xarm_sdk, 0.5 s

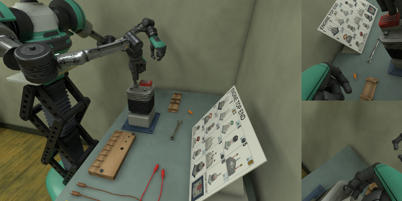R 446 65 254, 0 -1 -100, -25 97 -1, 17, tips 15 31 124, 23 62 125, 6 63 125, -10 40 66, -21 39 59. L 491 310 278, -1 2 -100, -77 64 2, 10, tips 18 -29 106, 18 -64 108, 7 -44 74, -10 -40 66, -21 -39 59. Base. Camera 747 -676 582, -25 83 -49, 96 28 -1
right.set_servo_cartesian([445.9, 65.4, 254.3, -179.5, -0.1, -165.5])
right.set_gripper_position(149)
right.move_thumb(14.9, 30.9, 124.2)
right.move_index(23.3, 62.4, 125.1)
right.move_middle(6.3, 63.2, 124.9)
right.move_ring(-9.7, 40.0, 66.2)
right.move_little(-21.3, 38.7, 59.5)
left.set_servo_cartesian([490.6, 309.9, 278.2, 178.9, 0.6, -129.8])
left.set_gripper_position(86)
left.move_thumb(17.6, -29.2, 106.4)
left.move_index(17.5, -64.4, 108.0)
left.move_middle(6.5, -43.5, 73.8)
left.move_ring(-10.0, -40.0, 65.8)
left.move_little(-21.4, -38.9, 59.3)
base.move(0.0, 0.0, 0.0)

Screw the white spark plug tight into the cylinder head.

right.set_servo_cartesian([445.8, 66.2, 255.1, -179.7, 0.0, -127.0])
right.set_gripper_position(151)
right.move_thumb(14.2, 30.2, 124.3)
right.move_index(23.3, 62.5, 125.1)
right.move_middle(6.8, 63.9, 125.0)
right.move_ring(-9.8, 40.1, 65.9)
right.move_little(-21.1, 38.6, 59.5)
left.set_servo_cartesian([490.7, 310.6, 277.9, 178.9, 0.5, -129.8])
left.set_gripper_position(88)
left.move_thumb(17.6, -28.6, 106.4)
left.move_index(17.3, -64.2, 107.9)
left.move_middle(6.5, -43.6, 74.0)
left.move_ring(-10.0, -40.1, 65.8)
left.move_little(-21.3, -38.9, 59.3)
base.move(-0.2, -0.2, 0.0)
